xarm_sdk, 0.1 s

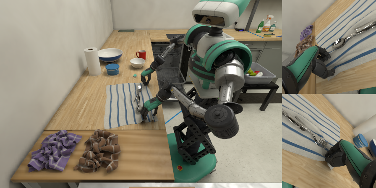R 383 -178 938, 0 0 -100, 100 4 0, 0, tips 15 40 124, 21 52 126, 4 48 126, -12 47 122, -28 49 109. L 363 177 932, 0 0 -100, -99 -14 0, 41, tips 15 -19 124, 21 -75 125, 4 -74 125, -13 -75 121, -28 -77 109. Base. Camera 397 856 1557, 2 -82 -57, -100 -2 -1
right.set_servo_cartesian([382.7, -178.0, 937.9, -179.8, 0.2, 92.5])
right.set_gripper_position(0)
right.move_thumb(15.4, 40.0, 124.2)
right.move_index(21.2, 52.5, 126.1)
right.move_middle(3.9, 47.8, 126.0)
right.move_ring(-12.5, 47.2, 122.0)
right.move_little(-28.0, 48.8, 109.4)
left.set_servo_cartesian([362.7, 177.3, 932.2, 179.8, 0.0, -81.7])
left.set_gripper_position(363)
left.move_thumb(15.0, -18.6, 124.1)
left.move_index(21.1, -74.8, 125.2)
left.move_middle(4.1, -74.4, 125.5)
left.move_ring(-12.9, -75.4, 121.5)
left.move_little(-27.6, -77.1, 108.9)
base.move(0.0, 0.0, 0.0)

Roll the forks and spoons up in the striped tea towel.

right.set_servo_cartesian([382.7, -178.2, 937.9, -179.7, 0.2, 92.5])
right.move_thumb(17.7, 58.7, 115.7)
right.move_index(20.0, 39.8, 120.5)
right.move_middle(4.7, 41.2, 122.5)
right.move_ring(-12.5, 47.9, 122.0)
right.move_little(-27.9, 48.8, 109.4)
left.set_servo_cartesian([362.3, 177.0, 927.9, 179.8, 0.0, -81.7])
left.move_thumb(15.0, -18.2, 124.6)
left.move_index(21.1, -73.6, 125.2)
left.move_middle(4.1, -74.7, 125.5)
left.move_ring(-12.9, -75.1, 121.5)
left.move_little(-27.5, -77.5, 109.0)
